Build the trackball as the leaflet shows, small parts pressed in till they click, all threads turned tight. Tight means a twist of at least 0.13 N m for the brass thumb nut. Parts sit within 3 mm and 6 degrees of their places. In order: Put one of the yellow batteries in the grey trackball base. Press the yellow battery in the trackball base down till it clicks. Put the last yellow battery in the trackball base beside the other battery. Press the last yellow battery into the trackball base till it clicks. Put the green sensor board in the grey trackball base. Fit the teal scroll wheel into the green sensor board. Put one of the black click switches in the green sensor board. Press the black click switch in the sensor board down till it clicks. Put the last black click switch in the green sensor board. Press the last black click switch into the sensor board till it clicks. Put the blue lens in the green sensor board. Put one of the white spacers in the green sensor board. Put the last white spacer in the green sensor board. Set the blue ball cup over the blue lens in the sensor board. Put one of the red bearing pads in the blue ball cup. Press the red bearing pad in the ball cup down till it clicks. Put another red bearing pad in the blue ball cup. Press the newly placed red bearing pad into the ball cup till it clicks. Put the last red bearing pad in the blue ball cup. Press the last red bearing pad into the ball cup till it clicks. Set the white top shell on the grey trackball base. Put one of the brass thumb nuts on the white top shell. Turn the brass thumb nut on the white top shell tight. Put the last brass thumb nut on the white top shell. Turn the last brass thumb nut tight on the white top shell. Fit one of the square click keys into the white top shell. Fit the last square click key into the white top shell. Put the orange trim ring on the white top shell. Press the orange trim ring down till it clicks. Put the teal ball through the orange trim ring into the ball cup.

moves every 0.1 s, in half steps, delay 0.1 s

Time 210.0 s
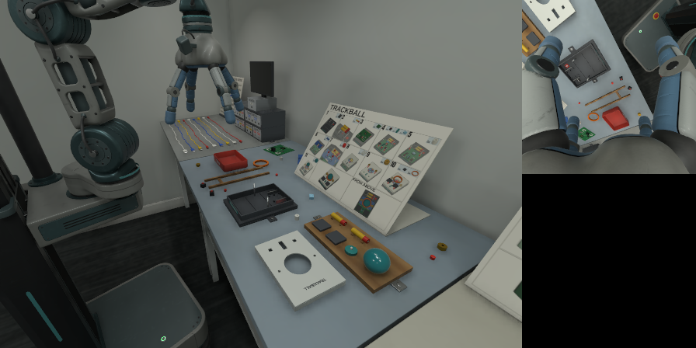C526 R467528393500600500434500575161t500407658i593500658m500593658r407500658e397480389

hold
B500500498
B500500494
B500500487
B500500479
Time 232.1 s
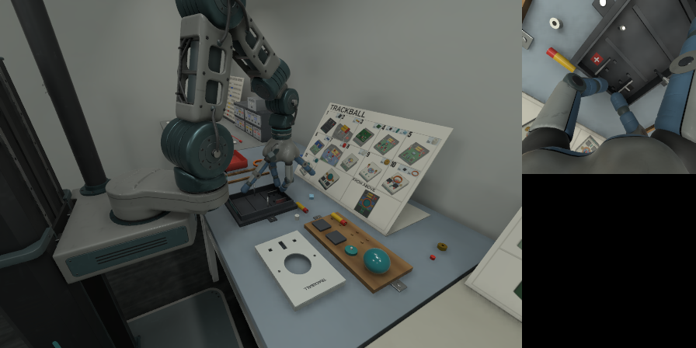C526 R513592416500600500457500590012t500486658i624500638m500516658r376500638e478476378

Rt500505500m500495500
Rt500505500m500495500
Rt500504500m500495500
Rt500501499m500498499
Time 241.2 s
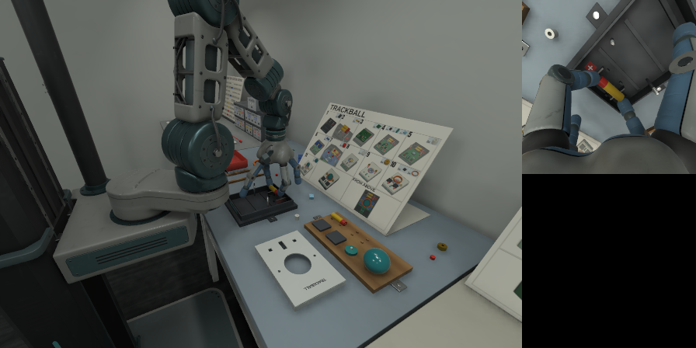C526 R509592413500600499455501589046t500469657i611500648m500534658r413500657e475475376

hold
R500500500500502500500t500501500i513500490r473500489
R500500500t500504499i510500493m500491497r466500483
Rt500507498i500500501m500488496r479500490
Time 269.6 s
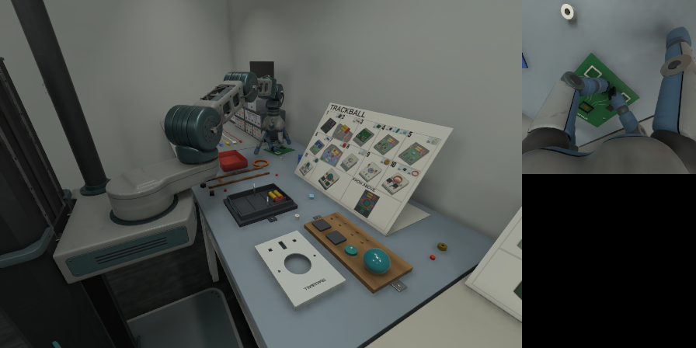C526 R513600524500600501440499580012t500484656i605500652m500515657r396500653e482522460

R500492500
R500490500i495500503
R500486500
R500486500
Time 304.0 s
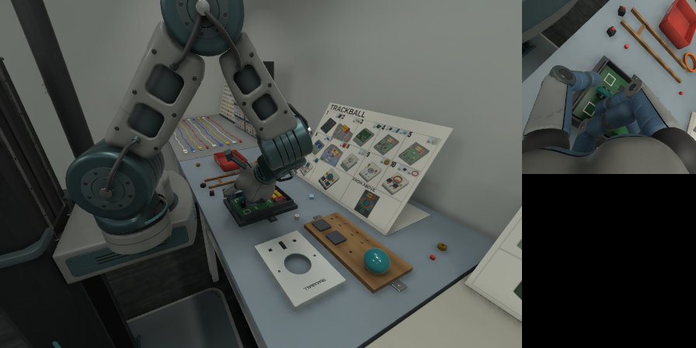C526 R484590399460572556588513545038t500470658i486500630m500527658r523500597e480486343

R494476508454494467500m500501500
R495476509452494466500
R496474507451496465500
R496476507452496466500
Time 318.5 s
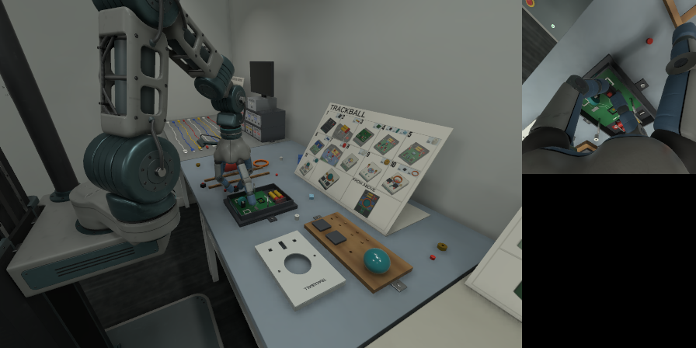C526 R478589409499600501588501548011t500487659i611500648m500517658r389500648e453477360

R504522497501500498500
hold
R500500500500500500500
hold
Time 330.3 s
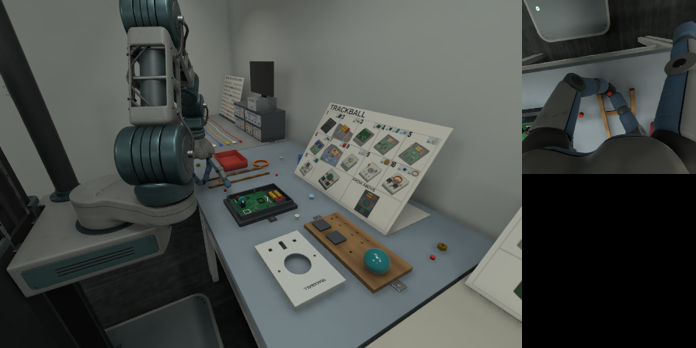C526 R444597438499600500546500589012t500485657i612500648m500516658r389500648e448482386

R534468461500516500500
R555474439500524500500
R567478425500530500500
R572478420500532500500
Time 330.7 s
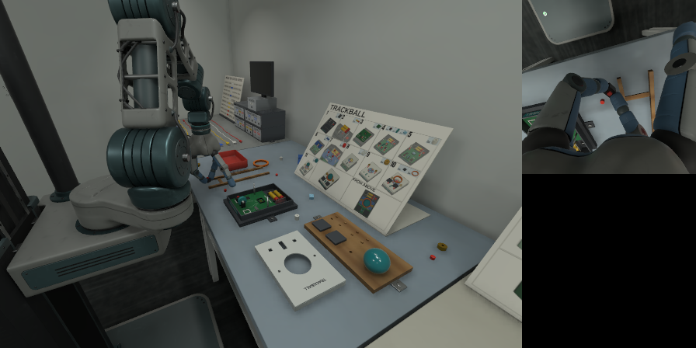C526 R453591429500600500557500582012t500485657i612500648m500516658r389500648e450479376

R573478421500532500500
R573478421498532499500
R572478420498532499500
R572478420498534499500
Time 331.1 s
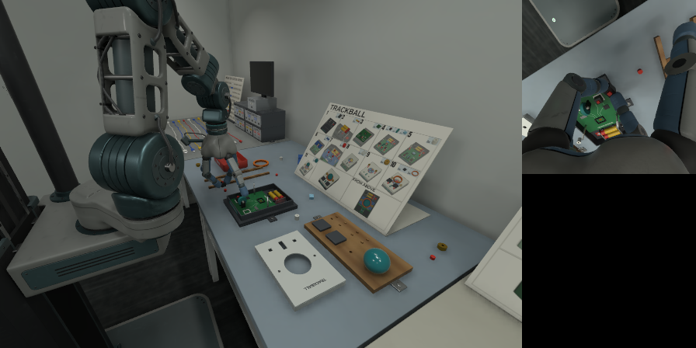C526 R469586412499600500575500566012t500485657i612500648m500516658r389500648e450476360

R571484422498534499500
R565494428498532499500
R549516446500524500500
R532538465500514500500
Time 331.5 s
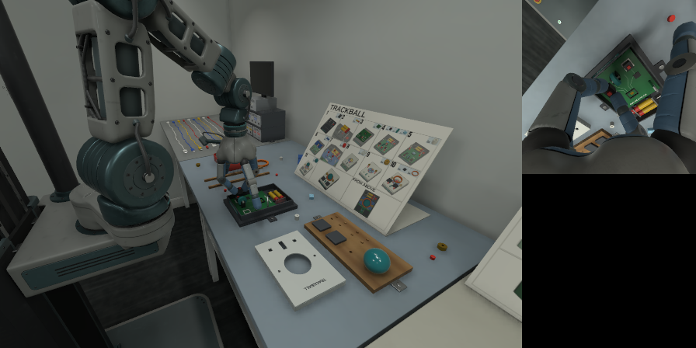C526 R483584396499600500589500546012t500485657i612500648m500516658r389500648e449475350

R518546483
R506542492
R501524498
R500508500
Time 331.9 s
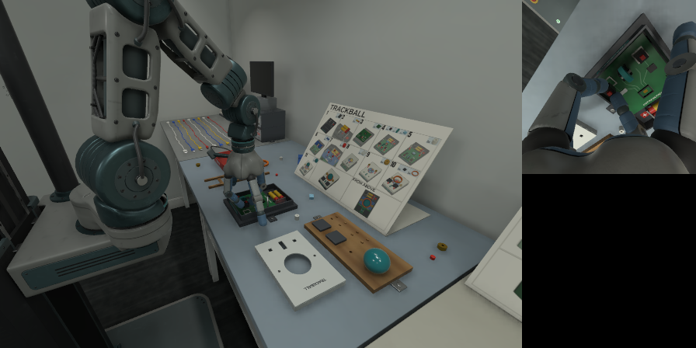C526 R486593392499600500590501543012t500485657i612500648m500516658r389500648e453477353

hold
hold
R500510500
R500520500e507508508
R500516500
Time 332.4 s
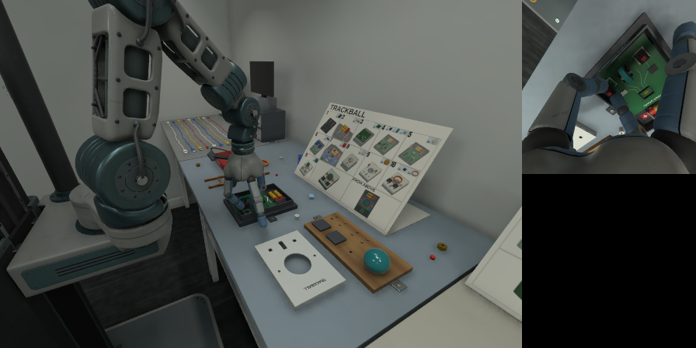C526 R487594393500600500590500543012t500485657i612500648m500516658r389500648e454477354

R500506500
R499500502
R499502502
hold
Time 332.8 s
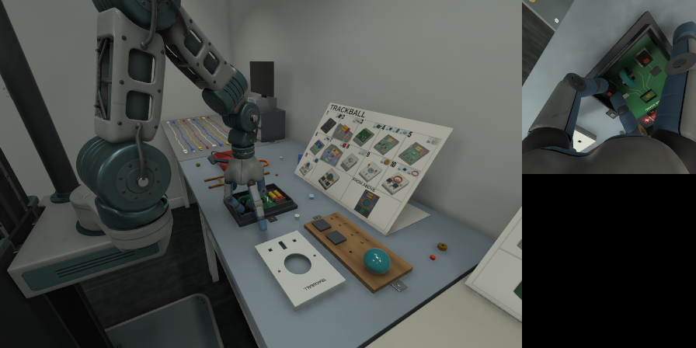C526 R486596393500600500590500543012t500485657i612500648m500516658r389500648e455478355

hold
R499500497
hold
hold
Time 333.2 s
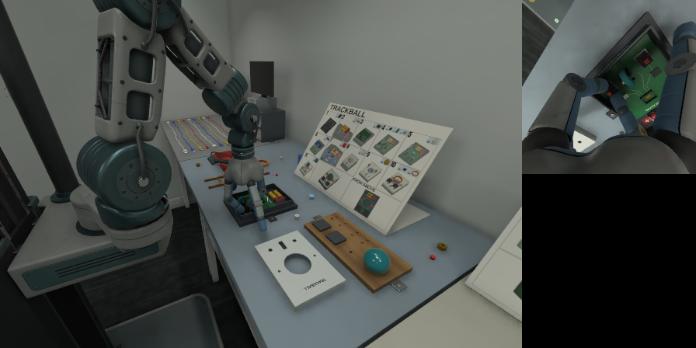C526 R486596393500600500590500543012t500485657i612500648m500516658r389500648e455478355

R500502500
R502502501t500501500m500495497
hold
hold
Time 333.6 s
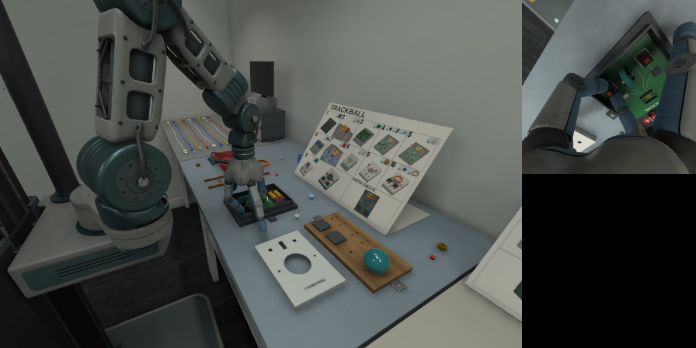C526 R487597393499600500590500543011t500485657i612500648m500515657r389500648e455478355

hold
hold
hold
Rm500498499
Rt500499500m500501500
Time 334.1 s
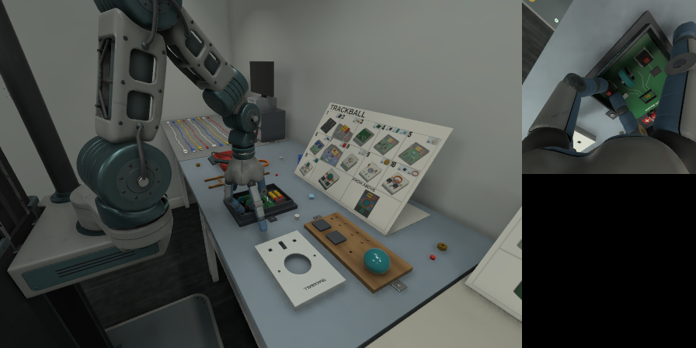C526 R487597393500600500590500543011t500485658i612500648m500515656r389500648e455478355

Rt500498500m500502500
Rt500497500m500502500
hold
Rm500501500
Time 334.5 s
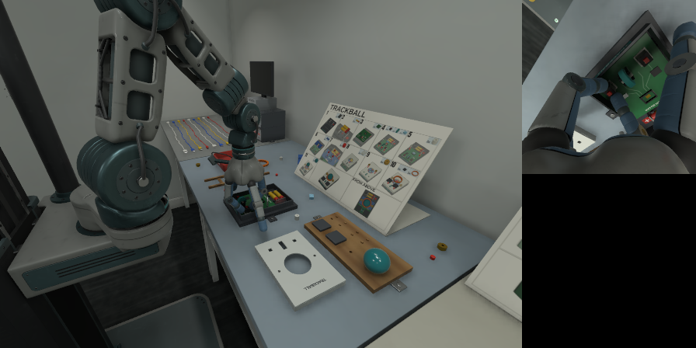C526 R487597393500600500590500543014t500484657i612500648m500517657r389500648e455478355

R498496499t500497501
R498488499
R498482499t500496501m500499500
R500482500t500498501
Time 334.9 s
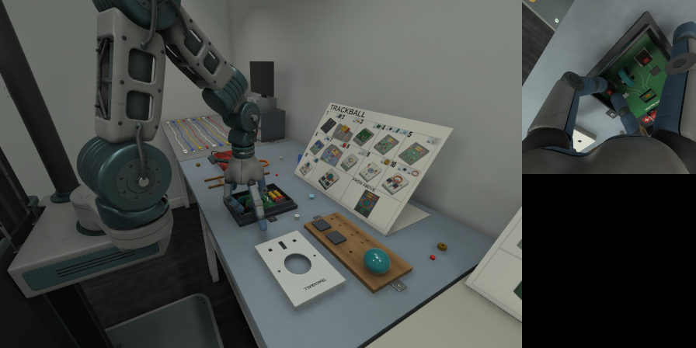C526 R486595392499600500590500543017t500482657i612500648m500518657r389500648e455478354

R501486503t500499500i506500496m500500501r494500496
Ri509500493m500501500r491500494
R500498500t500501499i509500492r491500493
Ri507500494m500501500r493500494
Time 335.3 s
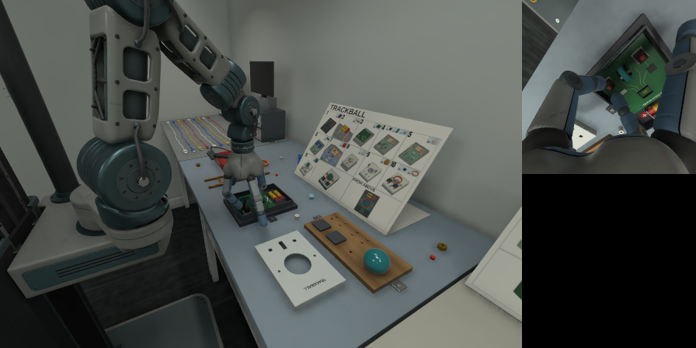C526 R486592393500600500590500543019t500480658i617500645m500518657r384500645e453477353

hold
Rt500505500i503500497m500496500r497500497
hold
Rt500505500i501500499m500496500
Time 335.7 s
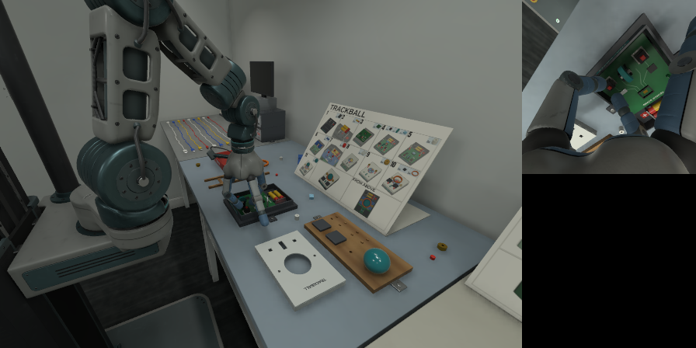C526 R486592393500600500590500543017t500482657i623500639m500518657r377500639e453477353

Rt500505500m500496500
Rt500505500m500496500
Rt500505500m500496500
Rt500505500m500495500
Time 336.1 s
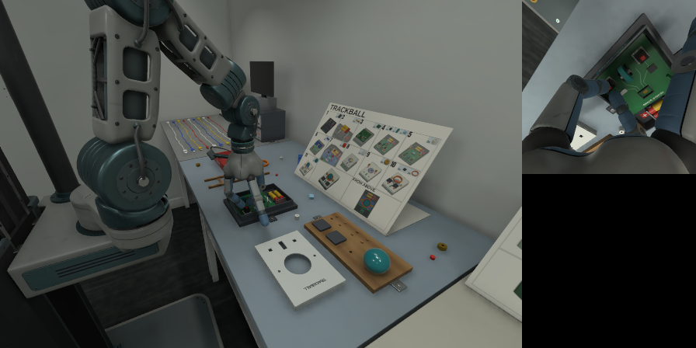C526 R486592393500600500590500543005t500489657i624500638m500513657r376500638e453477353

Rt500504500m500495500
Rm500495500
Rt500508496i498500502m500488494r501500501
Rt500505498i493500506m500494497r506500505
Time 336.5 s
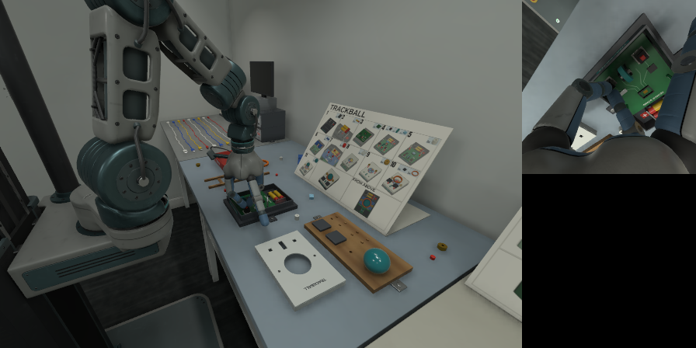C526 R486592393500600500590500543000t500493658i624500638m500509658r376500638e453477353

Rt500504498
Rt500504498r505500504
Ri496500503r505500504
R500504500t500503498i496500503m500495497r505500503
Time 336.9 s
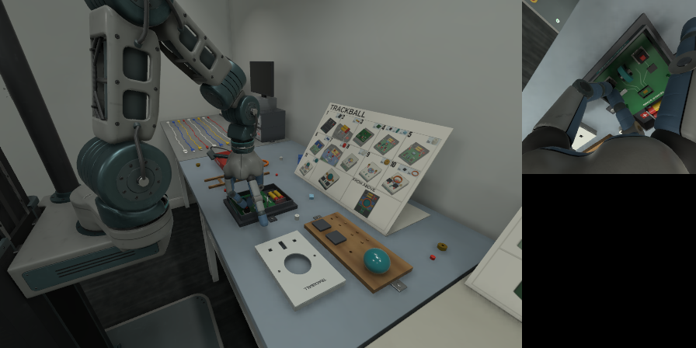C526 R486592393500600500590500543000t500494658i618500643m500509658r382500643e453477353

R500510500498500499500r504500503
R499514502i497500502
R499516502t500504498r501500501
R500520500t500506497i500500499m500493496r499500499
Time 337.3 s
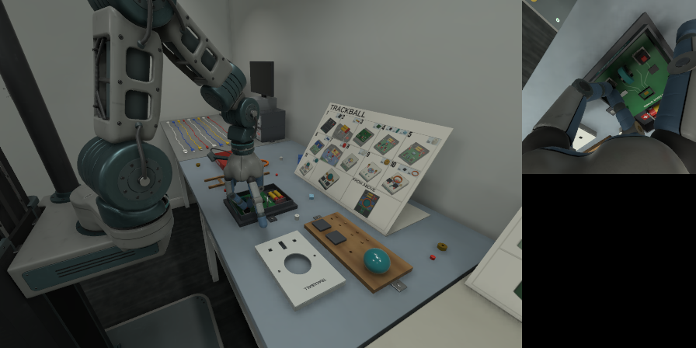C526 R486594393500600500590500543000t500494657i614500646m500508657r386500646e454477354

R498524499i502500498r498500498
R498524499t500507497i503500498m500492496r497500498
Rt500508497m500491496
Rt500509496i501500500m500489495r499500500
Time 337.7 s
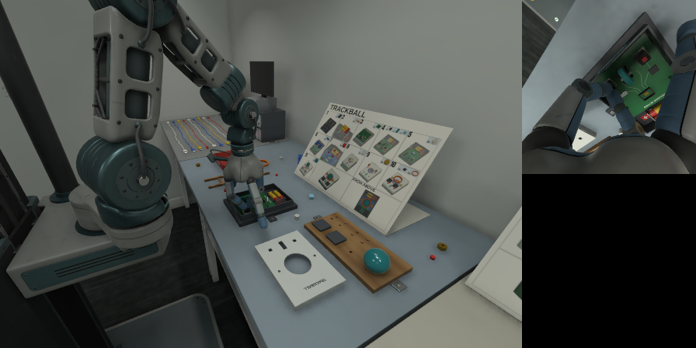C526 R486594393501600500590499543000t500494657i615500645m500507656r385500645e454477355

Rt500507497m500493497
hold
R498514499t500505497i501500499m500496498r499500499
R498496499t500496499i504500497m500505501r496500497
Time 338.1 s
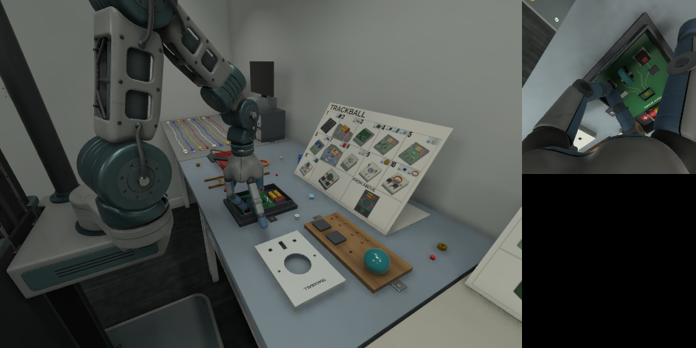C526 R486595393500600500590500543000t500493658i616500645m500506655r384500645e454478355

R502472501t500486500i507500494m500514502r495500495
R508448502t500483500i507500494m500517502r494500495
R525444509t500488500r495500495
R546456520498504499500
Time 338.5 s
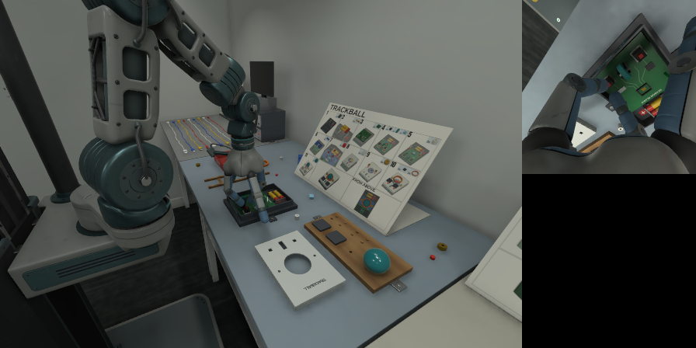C526 R487589393500600500590500543016t500482658i622500640m500517657r379500641e452477351

R568478529496508498500
R589502538496510498500
R599518543496510498500e573530563
R603524545496510498500e577538563
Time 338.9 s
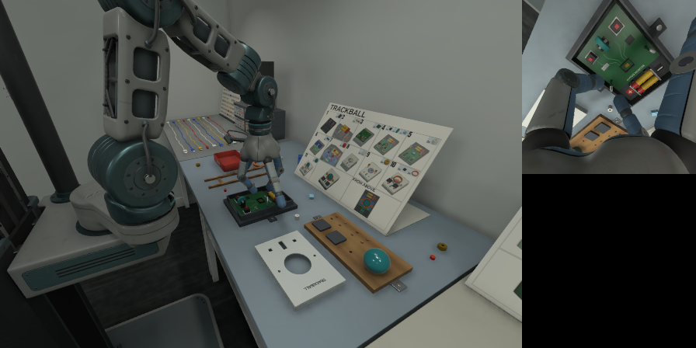C526 R501583399501600498592500539028t500477657i624500638m500524657r376500638e458478357

R600524542496512498500e573540559
R602524542497512496500
R602524542497510496500
R598524541497510496500
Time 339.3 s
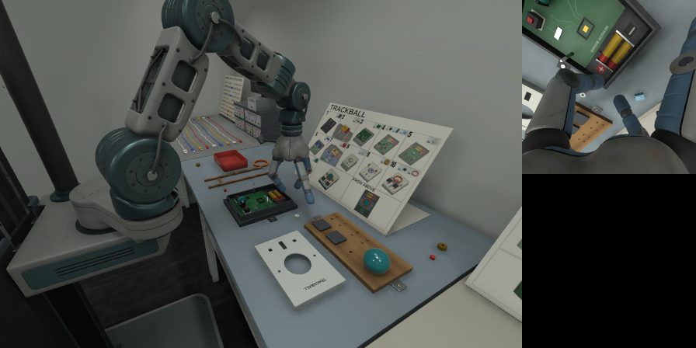C526 R522588408500600495595501531028t500477657i624500638m500524658r376500638e475487371

R580528533497508496500
R550534522
R522528509
R507514504
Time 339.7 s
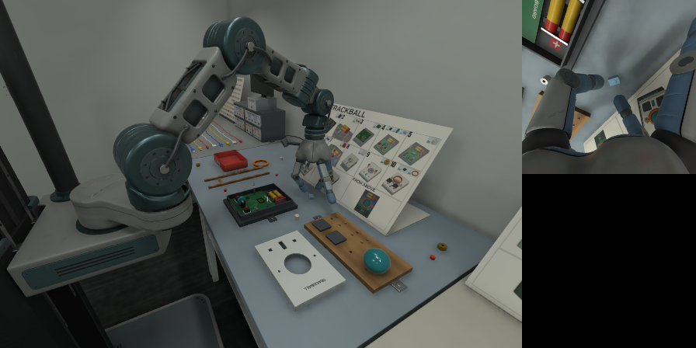C526 R539595415501600493597501525028t500477657i624500638m500524658r376500638e487496381

hold
hold
hold
R497510501500504500500
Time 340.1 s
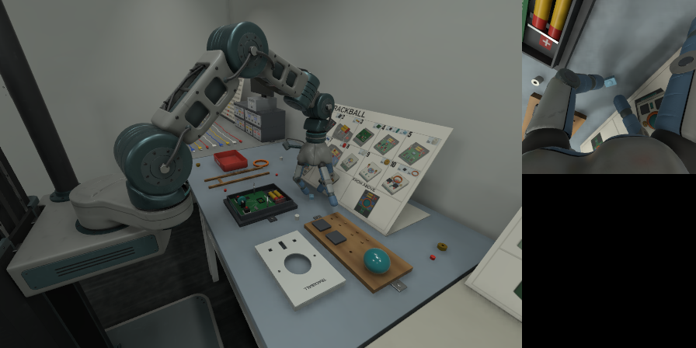C526 R540596416502600493597500526028t500477657i624500638m500524658r376500638e488497382

R494522503500506500500
R495526504
R496522503
R500512500
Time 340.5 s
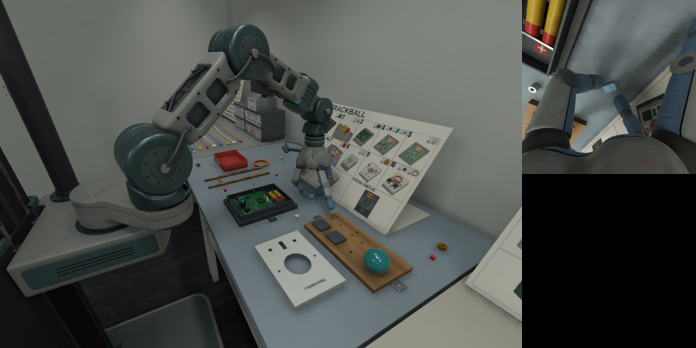C526 R539600416502600493597500523028t500477657i624500638m500524658r376500638e488498383

R500504500
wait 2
Rt500505500m500495500
hold
Rt500505500
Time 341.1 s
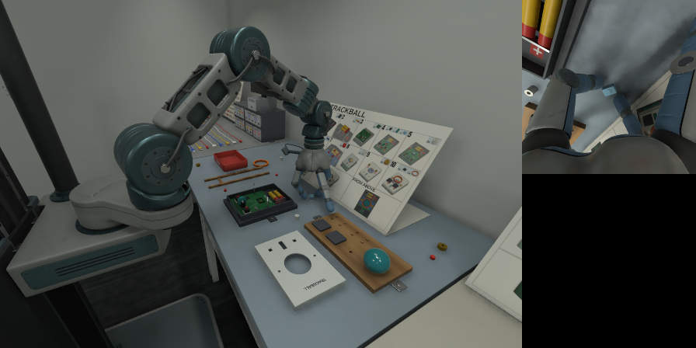C526 R539601416502600493597500523026t500478657i624500638m500523657r376500638e489499384

Rt500505500m500495500
Rt500505500m500495500
Rt500505500m500495500
Rt500505500m500495500
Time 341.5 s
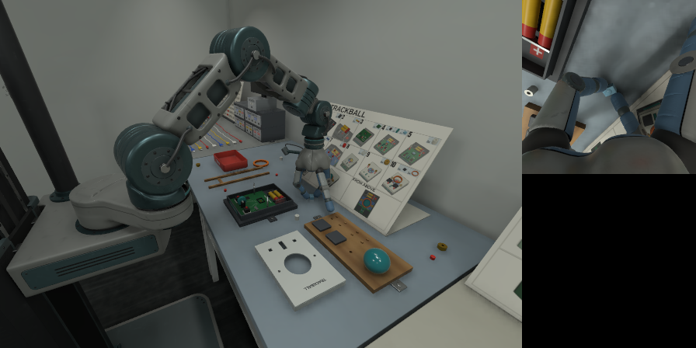C526 R539601416502600493597500523014t500484657i624500638m500517657r376500638e489499384

Rt500502499i499500501m500496498r501500501
Rt500502498i497500503m500495497r503500503
Ri495500504r505500504
Ri495500504r505500504
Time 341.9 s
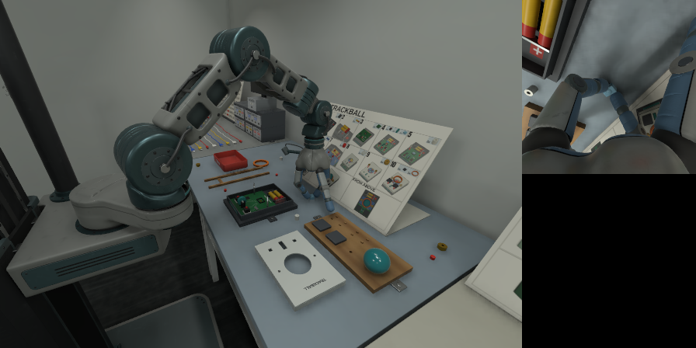C526 R539601417502600493597500523011t500486658i623500639m500516658r377500639e489499384

Ri496500503m500496498r504500504
Ri494500505r507500505
Ri494500505
Rr503500502
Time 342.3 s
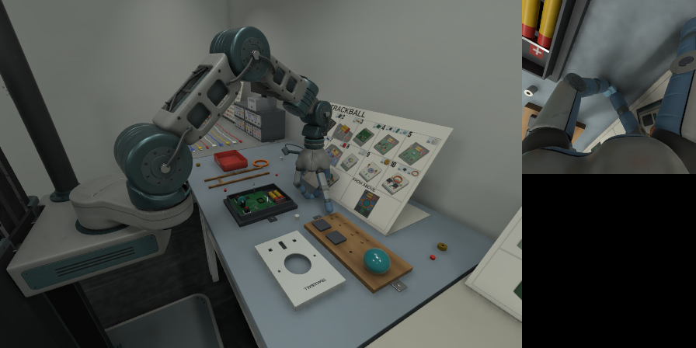C526 R539601416502600493597500523011t500486657i617500644m500515657r383500644e489499384

R500500500i499500500r502500502
R500496500i502500498r502500501
R500492500i501500499
R500486500i498500501r500500499
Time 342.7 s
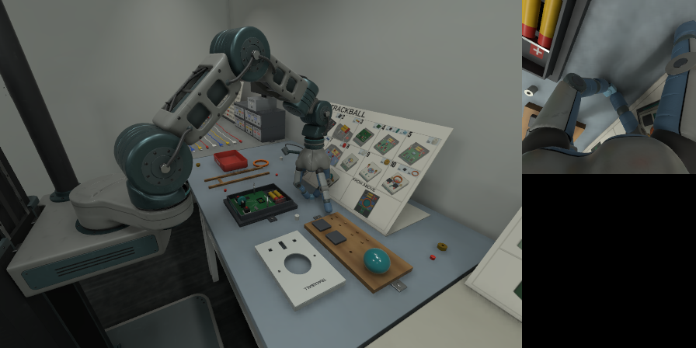C526 R539601416502600493597500523011t500486657i613500647m500515657r387500647e489499384

R500484500r500500501
R500486500
hold
Rr498500498
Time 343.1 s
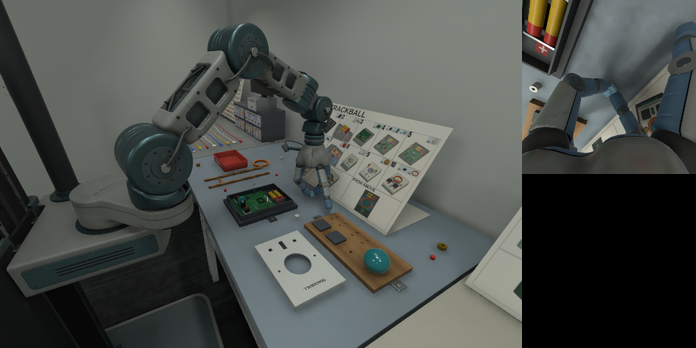C526 R539598416502600493597500523011t500486657i612500648m500515657r388500648e488497383

Rr495500496
hold
R496492500
R488478498498498499500
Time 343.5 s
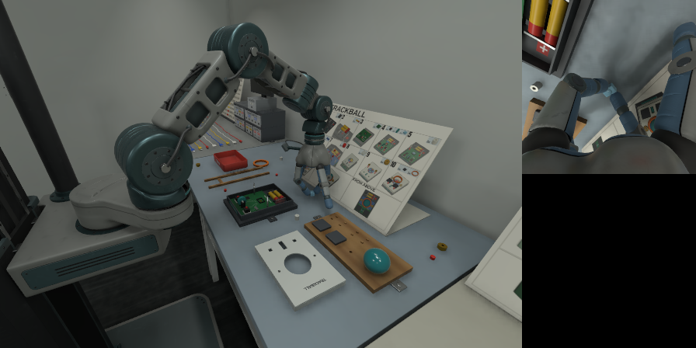C526 R539598416502600493597500523011t500486657i611500648m500515657r385500646e488497383

R468470492498492499500
R437474487500482500500
R412478483500476500500
R400480479500472500500e434462458
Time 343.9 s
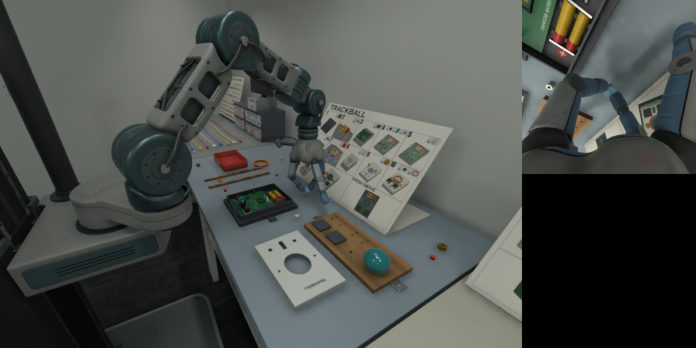C526 R532593415503600493596500530011t500486657i611500648m500515657r383500645e482492380

R398482480499472502500e433468456
R396482479499472502500
R404488481499474502500
R418502484499476502500
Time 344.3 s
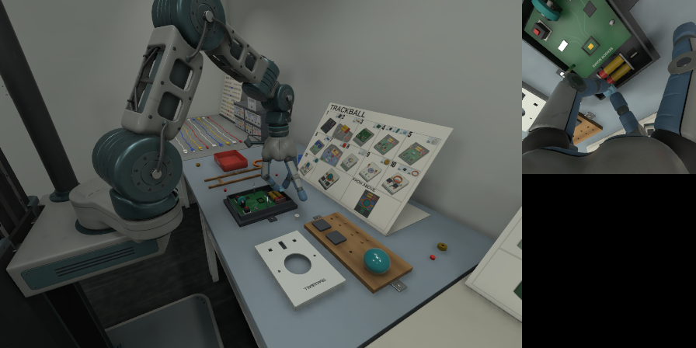C526 R510589410505600494587499549011t500486657i611500648m500515657r383500645e467484370

R440518489499482502500
R469530495
R489530499
R498516499501500503500
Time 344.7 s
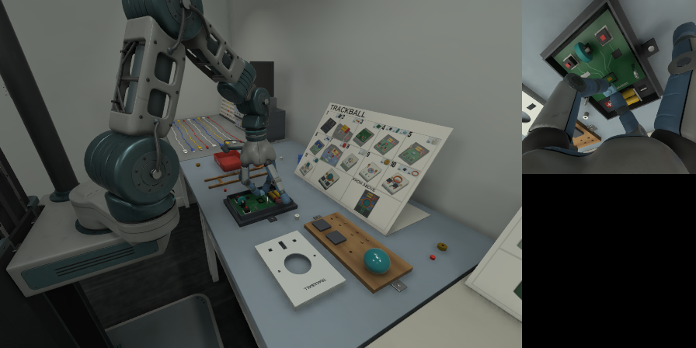C526 R497592408506600494580499559011t500486657i611500648m500515657r383500645e461481367

hold
hold
hold
R501508503500502500500
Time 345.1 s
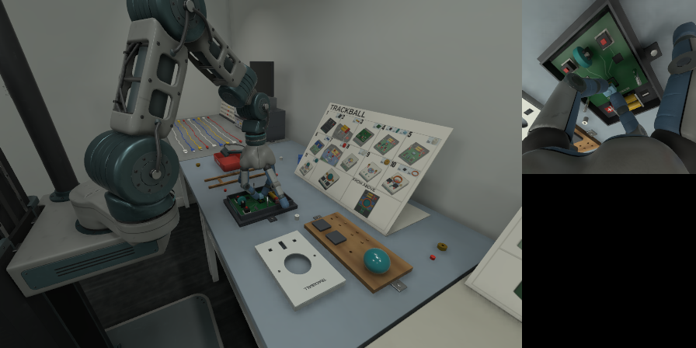C526 R497594407505600494580500560011t500486657i611500648m500515657r383500645e461481368

R501516503
R501512503499502502500
R502504501
hold
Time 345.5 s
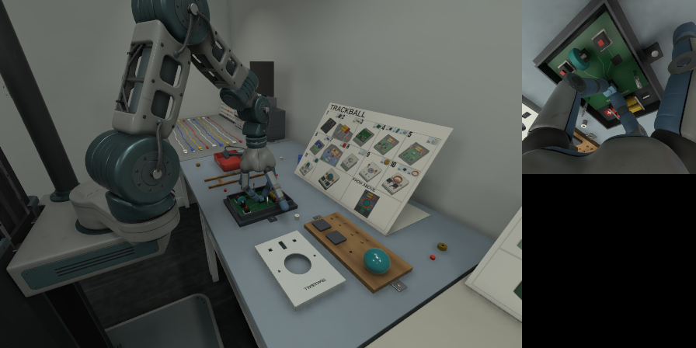C526 R497596408504600494581501558011t500486657i611500648m500515657r383500645e463482369

R499502502
R497502501
hold
R499500497
